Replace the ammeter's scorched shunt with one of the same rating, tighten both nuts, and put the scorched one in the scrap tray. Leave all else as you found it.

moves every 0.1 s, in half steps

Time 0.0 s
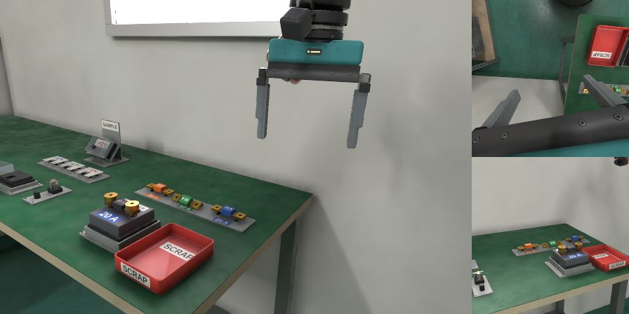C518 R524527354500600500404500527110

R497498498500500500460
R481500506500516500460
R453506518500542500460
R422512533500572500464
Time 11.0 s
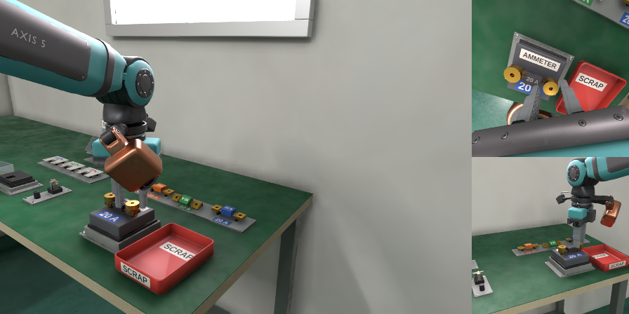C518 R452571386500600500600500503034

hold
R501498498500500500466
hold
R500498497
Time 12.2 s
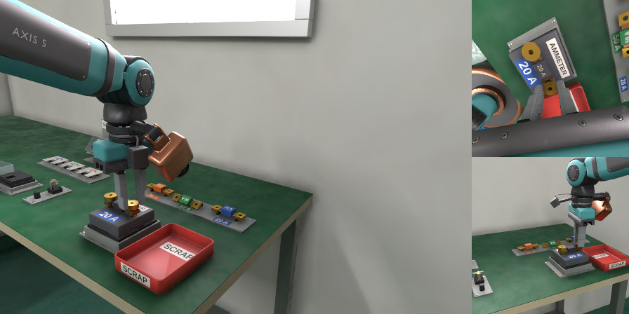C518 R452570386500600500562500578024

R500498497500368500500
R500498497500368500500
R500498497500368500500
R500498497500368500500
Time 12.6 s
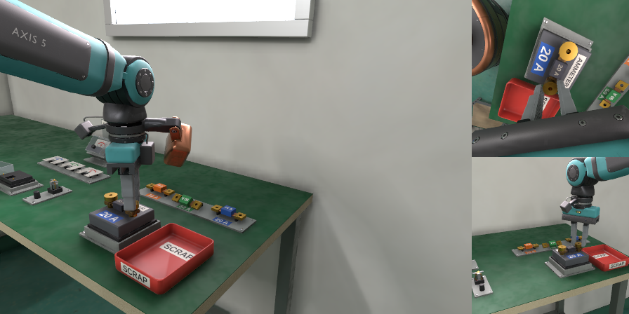C518 R452570386500600500483500599024

R500498497500368500500
R498498496500368500500
R498498496500368500500
R498498496500368500500
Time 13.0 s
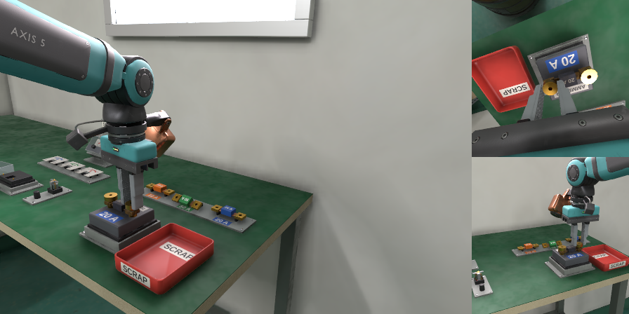C518 R452570386500600500416500554024

R500498497500368500500
R500498497500368500500
R500498497498368499500
R500498497498368499500
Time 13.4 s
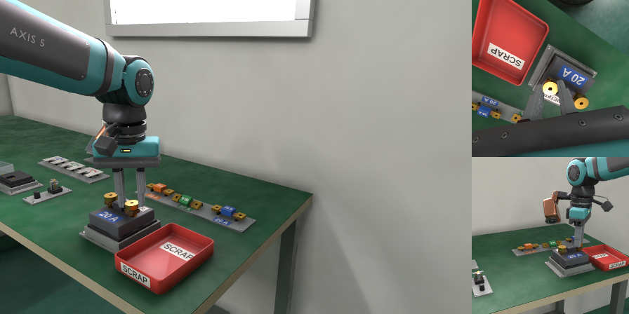C518 R452570386500600501401500483024

R500498497498368499500
R500498497500370500500
R500498497500370500500
R500498497500368500500
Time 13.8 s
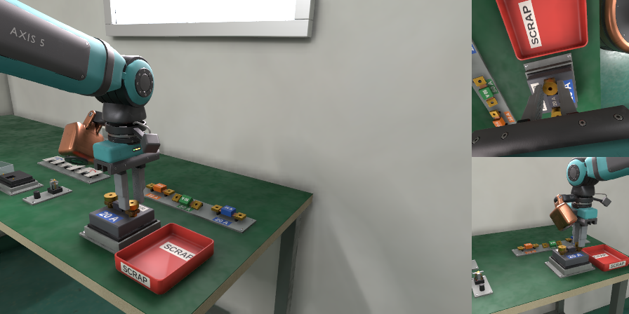C518 R452570386500600501455500411024

R500498497500368500500
R500498497500368500500
R500498497500368500500
R500498497500374500500
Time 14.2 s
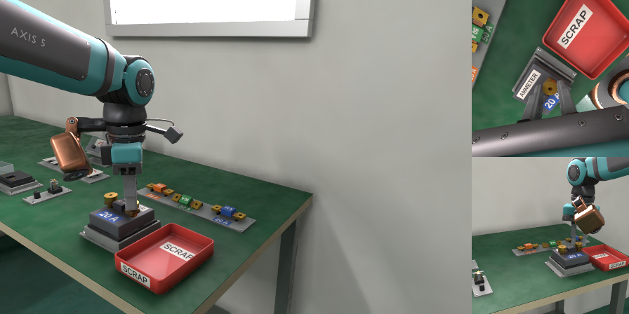C518 R452570386499600500536501407024

R500498497500408500500
R500498497500446500500
hold
R500498497500492500500
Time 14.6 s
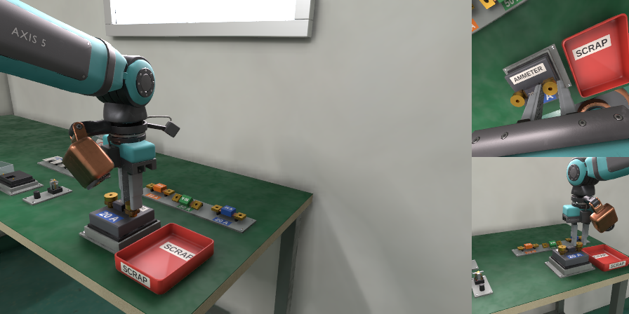C518 R452570386499600500572501431024

hold
hold
hold
R498498499500502500510
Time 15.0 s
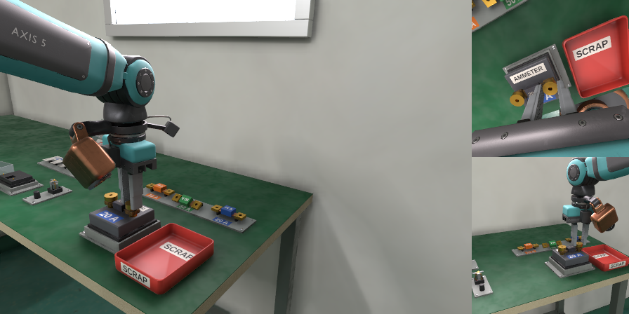C518 R452570386499600500573501432024

hold
hold
hold
R501498498500526500500
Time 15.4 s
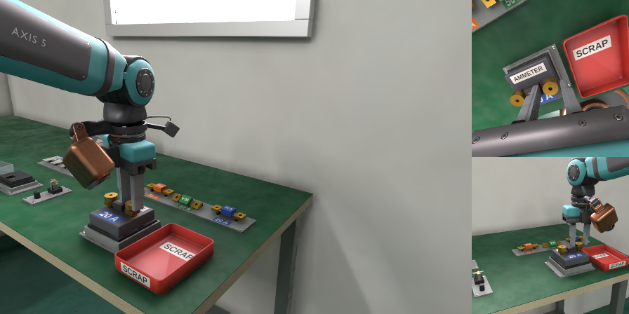C518 R452570386499600500572500431034

R501498498500570500500
R500498497500608500500
R498498499500626500500
R498496499500630500500
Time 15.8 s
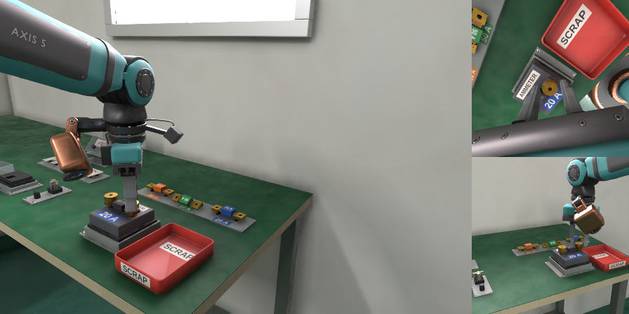C518 R452570386500600500525500403034

R498496499500632500500
R500498497500632500500
R500498497500632500500
R501498498500632500500
